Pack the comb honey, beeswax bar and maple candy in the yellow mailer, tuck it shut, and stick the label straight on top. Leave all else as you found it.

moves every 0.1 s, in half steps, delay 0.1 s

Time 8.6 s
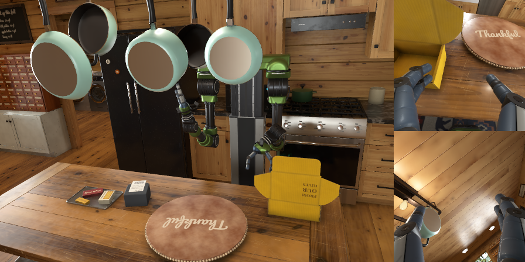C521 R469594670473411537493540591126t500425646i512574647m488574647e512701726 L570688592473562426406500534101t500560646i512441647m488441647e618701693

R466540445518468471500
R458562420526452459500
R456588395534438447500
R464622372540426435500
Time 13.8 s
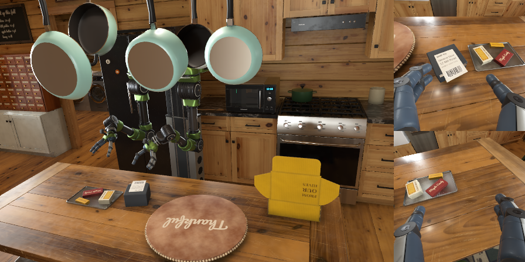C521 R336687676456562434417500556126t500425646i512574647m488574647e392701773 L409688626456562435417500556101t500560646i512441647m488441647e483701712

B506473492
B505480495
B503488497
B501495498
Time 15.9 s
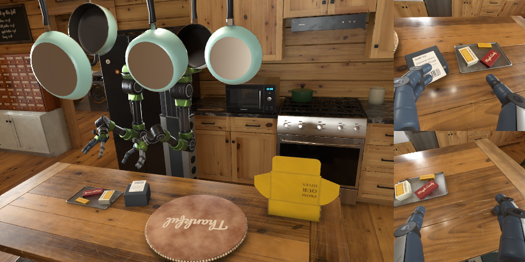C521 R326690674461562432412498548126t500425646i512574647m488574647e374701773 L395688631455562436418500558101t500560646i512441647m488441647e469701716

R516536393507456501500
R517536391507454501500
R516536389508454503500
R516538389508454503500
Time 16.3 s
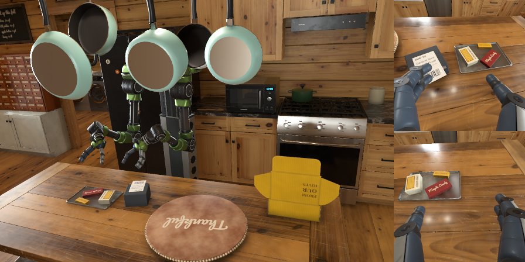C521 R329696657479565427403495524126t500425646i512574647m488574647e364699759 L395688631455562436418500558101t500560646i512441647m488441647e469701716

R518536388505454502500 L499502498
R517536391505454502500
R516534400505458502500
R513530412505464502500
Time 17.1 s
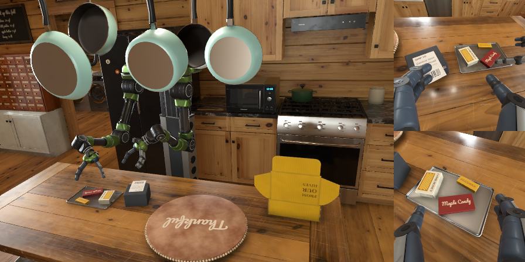C521 R335705628508569428402493482126t500425646i512574647m488574647e352687733 L395688631455562436418500558101t500560646i512441647m488441647e469701716

R500506494500498500500
hold
R497504497
hold
hold
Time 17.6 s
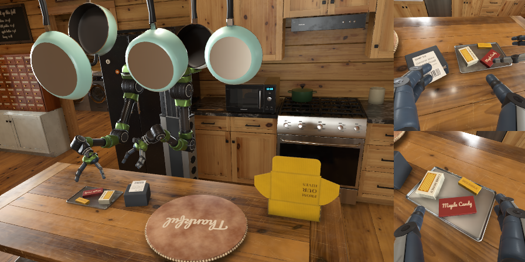C521 R335705627509569428402493480126t500425646i512574647m488574647e351686733 L395688631455562436418500558101t500560646i512441647m488441647e469701716

hold
R496506495
hold
hold
R496506495
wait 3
R501518487500498500500
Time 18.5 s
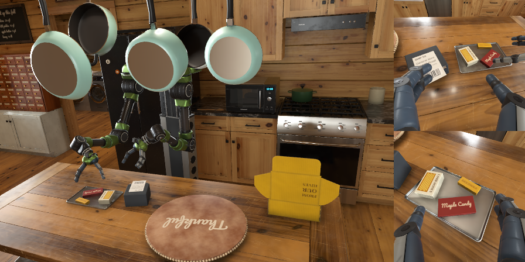C521 R335705627509569428402493480126t500425646i512574647m488574647e351686732 L395688631455562436418500558101t500560646i512441647m488441647e469701716

R505534476
R512558462500496500500
R514574457500494500500
R510580463
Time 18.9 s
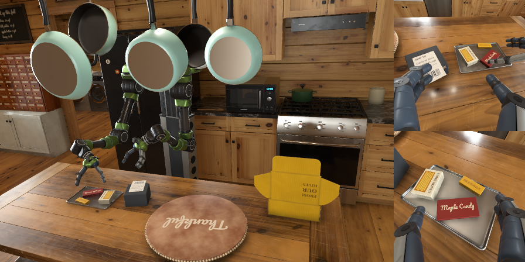C521 R337713622511569429403492478126t500425646i512574647m488574647e351685730 L395688631455562436418500558101t500560646i512441647m488441647e469701716

R507576475
R500562485500498500500
R499546492
R496530495
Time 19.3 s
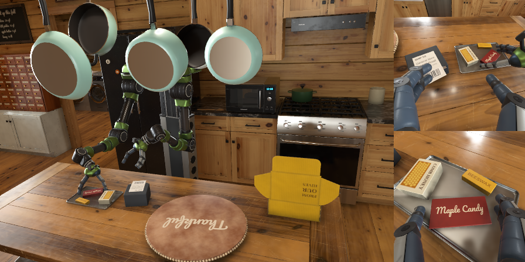C521 R338723619512569429403493476126t500425646i512574647m488574647e351683728 L395688631455562436418500558101t500560646i512441647m488441647e469701716

hold
hold
hold
hold
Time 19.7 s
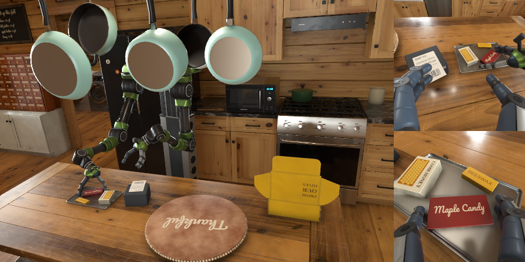C521 R338724619513569429403494476126t500424645i512574647m488574647e351683727 L395688631455562436418500558101t500560646i512441647m488441647e469701716

Rt500505500i500496500m500496500 L491504495
R499514498t500513500i500488500m500488500 L485506491
R499516498 L475510487501498497500
R497516499t500515501i500489499m500488500 L464514482503498497500
R496518500t500508502i500498500m500496501 L452516479505498496500
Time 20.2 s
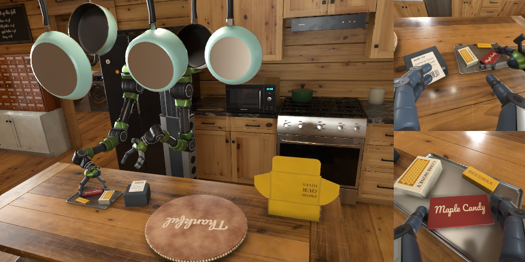C521 R338724619513569429403494476115t500431644i512562647m488565646e351683728 L393688630455562436418500557101t500560646i512441647m488441647e467701713

R496520500t500519503i500489501m500487502 L446518475505498496500
Rt500530502i500481501m500478502 L442518475504498494500
Rt500533501i500479501m500475501 L441518473504496494500
Ri500486500m500476501 L439518474504496494500
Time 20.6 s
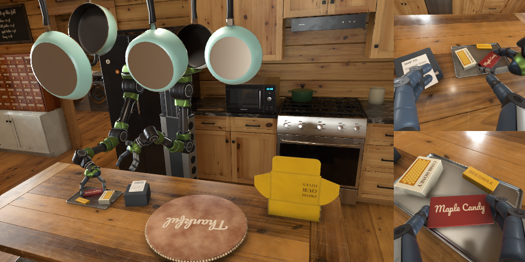C521 R338724620513568428403494476101t500439645i512553648m488562647e351683728 L386690627458565437417501556101t500560646i512441647m488441647e464701708

Rt500524501i500487500m500479501 L438518472505496496500
Rt500521501i500489500m500481501 L439520474505498496500
Rt500519501i500490500m500483501 L439520474505498496500
R495520498t500517501i500492500m500484501 L439520474504498494500
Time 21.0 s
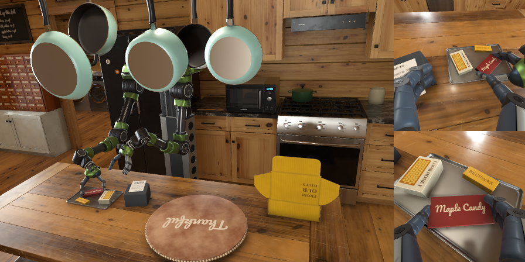C521 R338724620513568428403494476100t500440645i512554647m488561646e351683728 L376693623461568438416502554101t500560646i512441647m488441647e457700702

R495516498t500515502i500493501m500486502 L441518473504498494500
R495504498t500513502i500495501m500487502 L441518473504498494500
R496488500t500511502i500497501m500489502 L441518473505496496500
R492464506501504502500i500497500 L439518474505496496500
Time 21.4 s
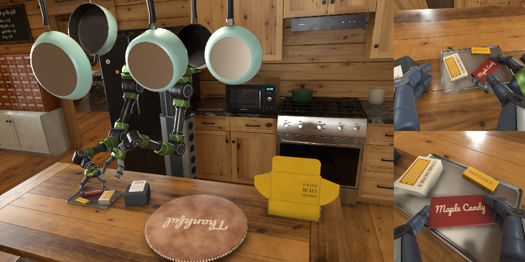C521 R338724620513569429403494476101t500440645i512554648m488562646e351684728 L365696618465571439415504553101t500560646i512441647m488441647e449698694

R487444516501508502500t500511501i500495500m500485501 L440518475505498496500
R477436538501516502500t500514501i500493500m500483502 L442518475504498494500
R466442558501526502500t500515501i500492500m500482501 L442518475504498494500
R452454581500534500500m500483502 L442518475504496494500
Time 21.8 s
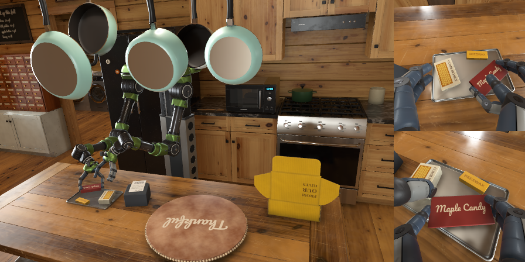C521 R336715623509569429402493481100t500441645i512554647m488562646e352686731 L356699615468573440415505552101t500560646i512441647m488441647e443695690

R441464597500542500500t500513502i500493501m500485502 L442520475
R436470605500546500500t500512502i500494501m500487502 L440520475505498496500
R435472608500548500500i500495501 L439518474505498496500
R434474610500548500500t500512501m500485502 L441518473504496494500
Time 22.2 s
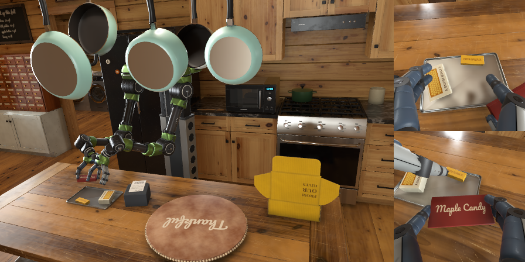C521 R327708638492570429400492503100t500441645i512554647m488562646e356693745 L347701611471576441414506550101t500560646i512441647m488441647e435691685

R433474609500548500500t500515501i500492500m500482502 L443518474
R433476609501548502500t500516501i500491500m500481502 L449518478503498497500
R434476606501548502500 L459516480503498497500
R440478599501546502500t500515501 L471512484
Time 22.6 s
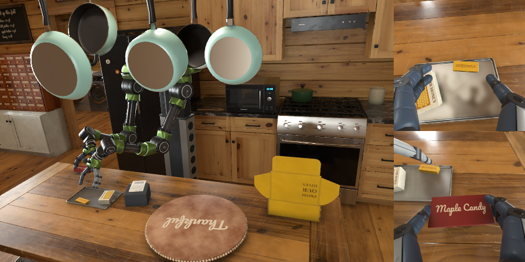C521 R315702658472570434405492531100t500441645i512554647m488562646e361698758 L337704607475578442413508549101t500560646i512441647m488441647e428686680

R447480585500540500500t500514501 L480508489
R458486565500530500500 L488506492
R469492545501522502500t500513501i500492501m500483502
R481496523i500493501 L496506495
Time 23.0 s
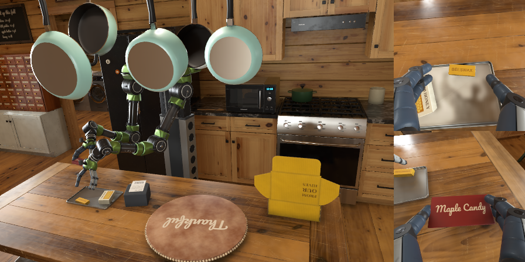C521 R305698675456569443416492554100t500441645i512554647m488562646e366700767 L333704605476578443413509548101t500560646i512441647m488441647e424683678

Rt500513501
R497502499500502500500t500512501i500494500m500484502
hold
hold
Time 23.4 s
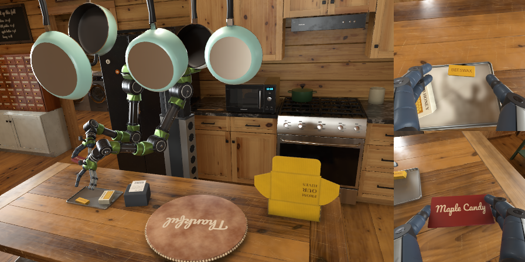C521 R303697677454569445418491557100t500441645i512554647m488562646e366700767 L333705605476578443413509548101t500560646i512441647m488441647e424683678

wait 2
R501504497t500511502i500495501m500485502
hold
Rt500511501
R501502497t500513501i500494500m500484502
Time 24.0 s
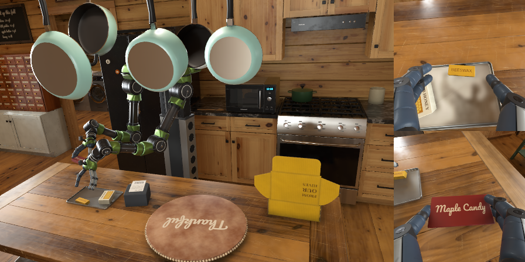C521 R304697677454569445419491557101t500440645i512554647m488562646e367700767 L333705605476578443413509548101t500560646i512441647m488441647e424683678

Rt500516501i500492500m500482502
Rm500481502
Rt500515501m500482502
Rt500513501i500493500m500484501 L498506494
L493518488502500499500
Rt500512502i500494501m500485502 L484536478
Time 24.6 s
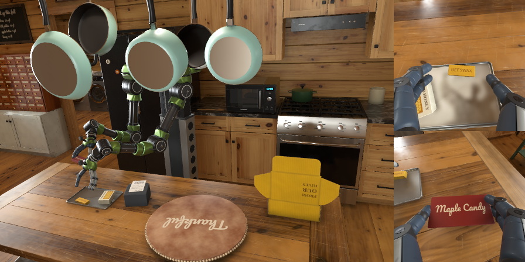C521 R304697678454569445418491557100t500441645i512554647m488562646e367700767 L333705605476578443413509548101t500560646i512441647m488441647e424683678

Rt500511501i500495500m500487502 L474560470
Rt500510501i500496500 L469578463
Rm500485502 L473584468
L482580477
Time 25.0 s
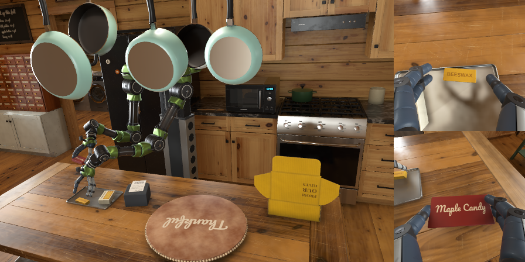C521 R304697677454569445418491557101t500440645i512554647m488562646e367700767 L329716600476579443413509548101t500560646i512441647m488441647e421680675

Rm500487502 L490564487
Rt500509502i500497501m500488502 L494548492
L498530494
hold
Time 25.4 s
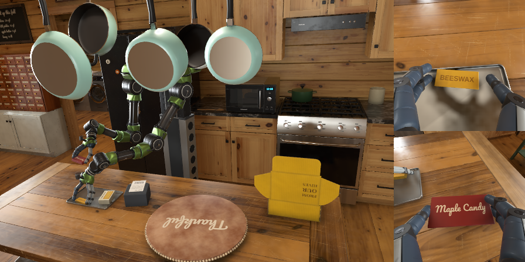C521 R304697678454569444418491557101t500440645i512554647m488562646e367700767 L328722599475578443413507548102t500560645i512441647m488441647e421679674

Rt500511501i500496500m500485502
Rt500516501i500492500m500481502
Rt500518501i500490500m500479502
Rt500517501
Rt500515501i500491501m500480502 L498522496t500491500i500508500m500509500
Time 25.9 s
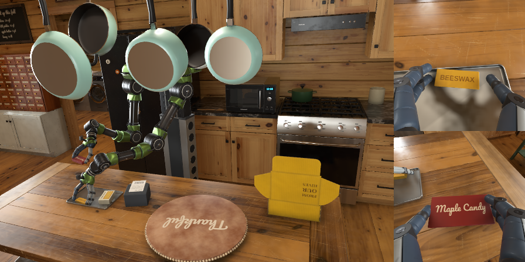C521 R304697678454569444418491557100t500441645i512554647m488562646e367700767 L328723599474578443413506548102t500560645i512441647m488441647e421679674

Rt500514501i500492501m500483502 L498520496t500487500i500512500m500512500
Rt500513501 L500516496i500512500m500513500
Ri500493500m500482502 L502512495t500486501i500511500m500513501
L504508494t500493501i500504500m500505501
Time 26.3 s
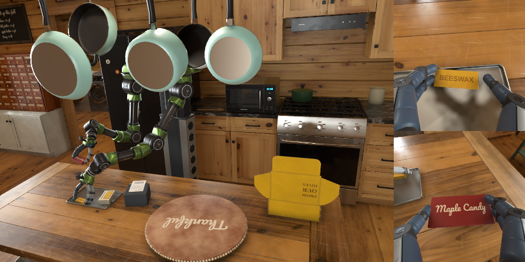C521 R304697678454569445419491557100t500441645i512554647m488562646e367700767 L328723599475578443413507548085t500553645i512452647m488449646e421679674

Rt500513501 L504506494t500483500i500511500m500513500
Rt500512501i500494500m500483502 L502506495t500474496i500518498m500520498
Rm500484502 Lt500472495i500520497m500521497
Ri500495501m500486502 L500504496i500516498m500526497
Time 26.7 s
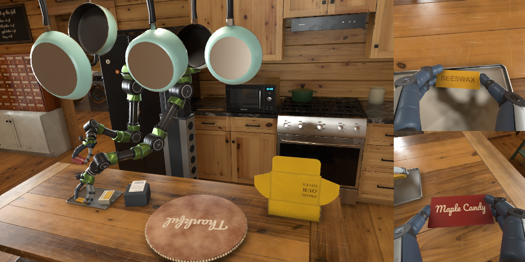C521 R304697677454569445418491557100t500440645i512554647m488562646e367700767 L329722599476579443413508548067t500543645i512465646m488452647e421679674

Rt500511502 L498504496t500482498i500504500m500522499
Ri500496501m500487502 Lt500489500i500496501m500518500
Rt500510501m500484502 Lt500493500i500492501m500516500
Rt500513501i500494500m500483502 L496504495t500496500i500491501m500514500
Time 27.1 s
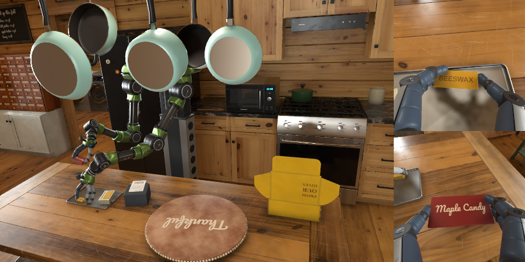C521 R304697677454569445418491557101t500440645i512554648m488562646e367700767 L329722599476579443413508548064t500541645i512470646m488449646e421679674

Rt500515501i500492500m500481502 L496502495t500497500i500490501m500513500
Rm500480502 L496494495t500498500m500511500
Rm500481502 L498480494t500498500i500497500
Rt500514501i500493500m500482502 L503464497t500495500i500502500m500515500
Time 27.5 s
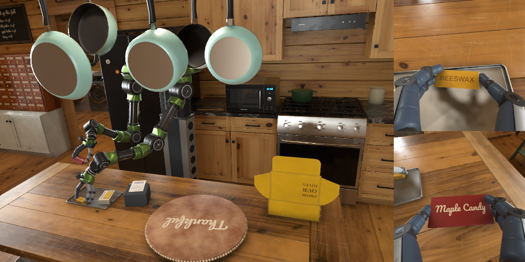C521 R304697677454569445418491557100t500441645i512554647m488562646e367700767 L329721599476579443413508548070t500543645i512461647m488451647e421679674

Rt500513501m500483502 L515448500t500492499i500506499m500516499
Rt500512501i500494500 L534442509500502500500t500488499i500508499m500517499
Rm500485502 L557440517500504500500
Rt500511502i500495501m500486502 L583448526500506500500t500489499i500502500m500513499
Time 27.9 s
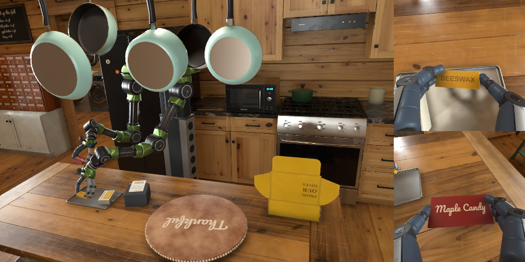C521 R304697677454569445418491557100t500440645i512554647m488562646e367700767 L333712600476579443413508549068t500544645i512466646m488453647e423681675

Ri500496501 L605456532500506500500t500491499i500498500m500512499
Rt500510501 L621466536502506499500t500494500i500495501m500510500
Rt500512501i500495500m500484502 L627470540502506499500t500496500i500495500m500510500
Rt500515501i500493500m500481502 L629472539502506499500t500497500i500495500m500509500
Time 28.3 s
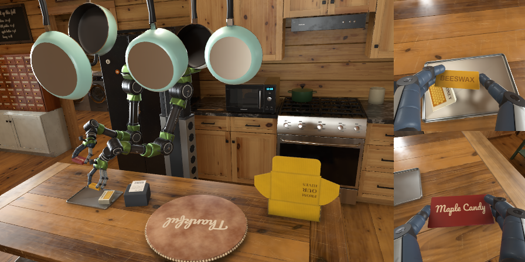C521 R304697678454569444418492557101t500440645i512554648m488562646e367700767 L351704606473579444415508552068t500544645i512465647m488452646e434689681

Ri500492500 L630472541502508499500i500499500
Rt500514501i500493500 L622472538t500494500i500502500m500513500
Rt500513501m500483501 L612474533499506498500t500491500i500505500m500515500
Ri500494500 L590480527t500490499m500515499
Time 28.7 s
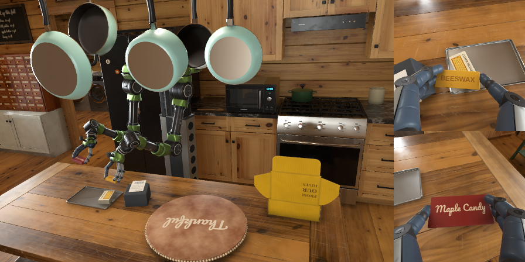C521 R304697677454569444418491557100t500440645i512554647m488562646e367700767 L372698613471579446417507555070t500545645i512463646m488452647e447696689

Rt500512502i500495501m500485502 L567488520499504498500m500514499
Rt500511502i500496501m500486502 L542494513t500491500m500512500
Rt500510501i500497500m500487502 L519498505502502499500t500493500i500499500m500511500
Rm500485502 Lt500495500i500497500m500509500
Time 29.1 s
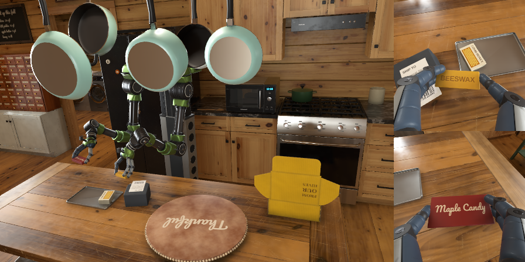C521 R304697677454569445418491557101t500440645i512554647m488562646e367700767 L384695617470578446418508557068t500544645i512466646m488452647e453698693

Rt500513501i500494500m500483502 Lt500496500i500496500
L498504496m500509500
Rt500511502i500495501m500485502 Lt500495500i500499500m500510500
Rt500510502i500496501m500486502 Lt500491500i500503500m500514500
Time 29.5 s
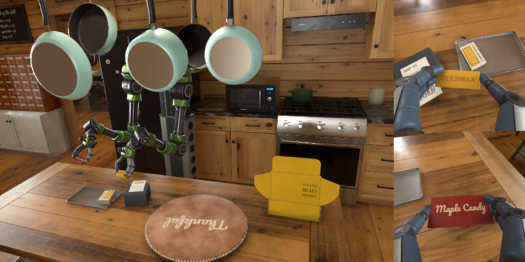C521 R304697677454569445418491557100t500440645i512554647m488562646e367700767 L384695617470579446419508558070t500545645i512463646m488452647e454698693

Rt500509501i500497500m500487502 Lt500489499i500505499m500515499 B500504502
Rt500511501i500496500m500485502 Lm500515499 B500510505
Rt500514501i500494500m500482502 Lt500490499m500513499 B500517508
Lt500492499i500499500m500512499 B499524511
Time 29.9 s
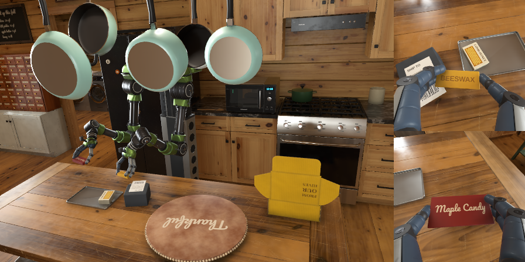C521 R308698674455569444418492556100t500440645i512554647m488562646e370700764 L389695615471579446418508556067t500544645i512467646m488452647e458698691

Rt500513501m500483502 Lt500494500i500497501m500511500 B499530515
Rt500512501i500495500m500485502 Lt500495500i500496501m500510500 B499536518
Rt500511501 Lt500496500i500496501m500509500 B499543521
Rt500510501i500496500m500486502 Lt500496500i500498500 B499548523
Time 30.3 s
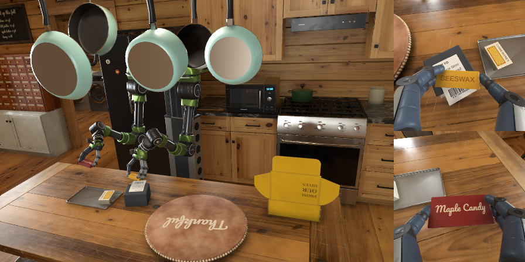C521 R323697661457569442415492552100t500440645i512554647m488562646e379700756 L407695606473579444415508553069t500544645i512464646m488452647e469698686

Lt500495500i500501500m500512500 B498553526
Rt500509502i500497501m500487502 Lt500493500i500502500m500514500 B498557528
Rt500508501 Lt500491499i500503499m500515499 B498561530
Ri500498500m500488501 Lm500514499 B497564532
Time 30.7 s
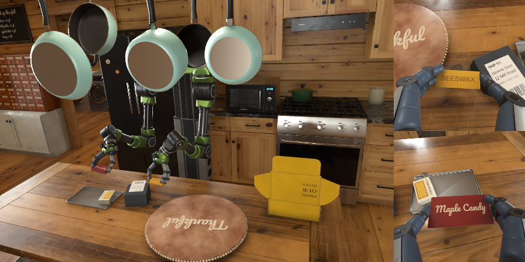C521 R352697639462569439411491545101t500440645i512554647m488562646e399700739 L440695590478579443411508545069t500545645i512464647m488453647e495698677

Rt500511501i500496500m500485502 Lm500512500 B497566533
Rt500513501i500495500m500483502 Lt500492500m500511500 B497568533
Rt500512501 Lt500494500i500498501m500510500 B497569534
Rm500486502 B497570534
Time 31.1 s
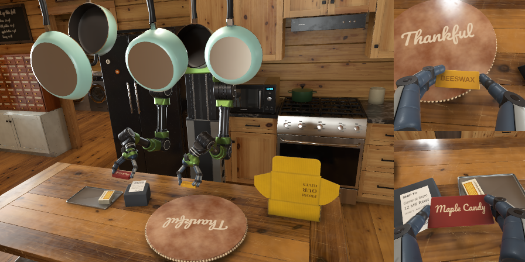C521 R391697616468569435407491536100t500440645i512554647m488562646e426700721 L483695577484579441407508536068t500544645i512466646m488452647e528698668

Rt500510502i500496501 Lt500495500m500510500 B497569534
Rt500509501i500497500m500487501 B497569534
Lt500494500m500511500 B498566533
Rt500510501m500485502 Lt500492500i500501500m500513500 B498564531
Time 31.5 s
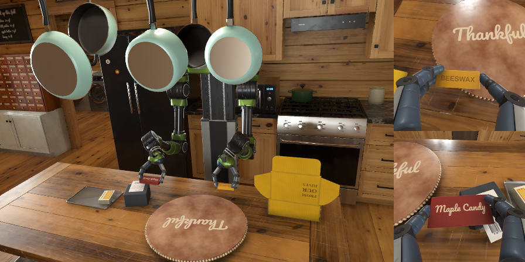C521 R438697594476569432404491525101t500440645i512554647m488561646e465700700 L534695566491579439404508525069t500544645i512464647m488452647e572698662

Lm500514499 B498561530
Rt500509501m500488502 Li500502499m500513499 B498557528
Ri500498500 Lm500511499 B498553526
Rt500508501i500499500 Li500501500 B498548524
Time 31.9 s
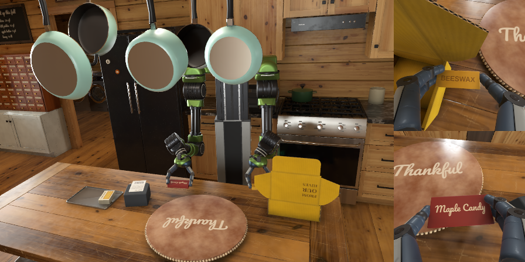C521 R474697582482569430402491516101t500440645i512554647m488562646e492700690 L573695562496579439402508517068t500544645i512466646m488453647e602698661

Rm500489501 B498542521
Lt500493500i500499501 B499536518
Rt500507501 Lt500494500i500499500m500510500 B499531515
Li500498500 B500524512
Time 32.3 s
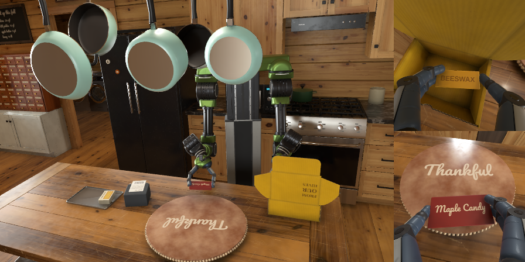C521 R496697576486569429401491511101t500440645i512554647m488562646e506700685 L596695561499579439401508511068t500544646i512465647m488452646e618698661

Rm500490502 Lt500495500 B500517508
Ri500499500 Lt500494500i500499500 B500511505
Rt500506501 Lt500493500i500501500m500513500
Rm500489501 Lt500492500i500502500
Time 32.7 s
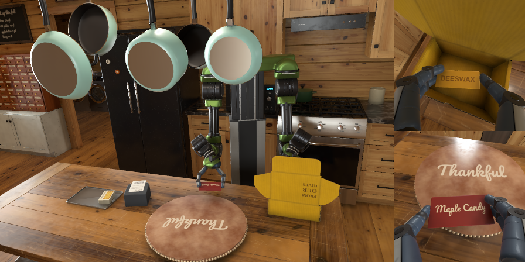C521 R506697573487569429401491509101t500440645i512554647m488562646e515700683 L606695561500579439401508509069t500544646i512464646m488452646e628698662

Rt500507501m500488501 Lt500491499m500514499
Lm500513499
Rm500489502 Lm500511500
Rm500490502 Lt500493500
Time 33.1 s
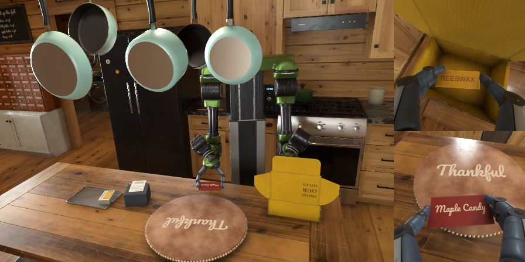C521 R505697574488569429401492509101t500440645i512554647m488562646e515700683 L605695561501579438401508509068t500544645i512465646m488452646e627698662

Lt500494500i500499500m500510500
Lt500495500i500498500m500510500
Rm500488501 Lt500495500
hold
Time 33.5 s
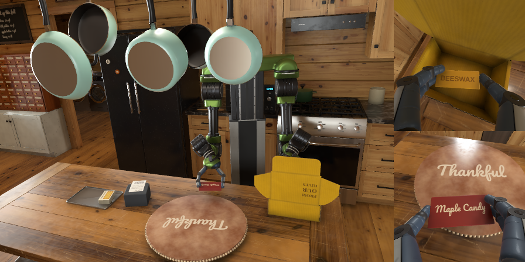C521 R506697573488569429401491509101t500440645i512554647m488562646e515700683 L606695561501579438401508509069t500544645i512465646m488452647e627698662

Lt500494500i500500499m500512500
Rm500490502 Lt500492500i500501500m500514500
Lt500491499i500502500m500514499
Rt500506501 L500504496
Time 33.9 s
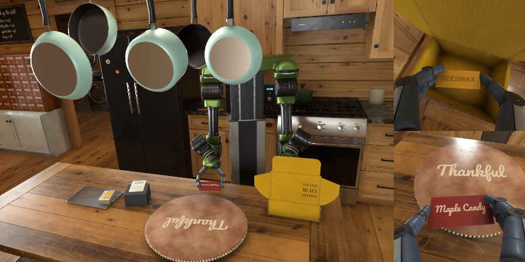C521 R506697573488569429401491509101t500440645i512554647m488562646e515700683 L605695561501579438401508509069t500545646i512465646m488453647e627698662

L503504488500504500500m500512499
Rt500507501m500488501 L508504477500510500500t500492500
L513504460500520500500t500494500i500499500m500511500
Rm500487502 L517506447500528500500t500495500i500498500m500510500
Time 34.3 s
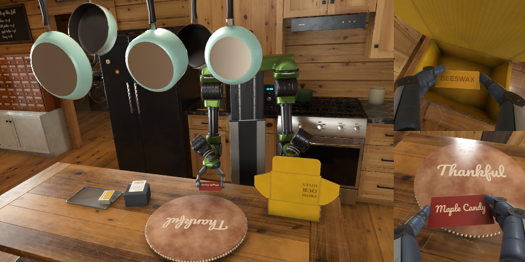C521 R506697574488569429401491509101t500440645i512554647m488562646e515700683 L606695560499579438401508512068t500544645i512466646m488452646e628698661

Rm500489502 L519506438500532500500t500495500m500509500
L519506438500530500500i500498500
L518504449500524500500t500494500m500511500
L512504462500518500500t500493500i500501500m500513500
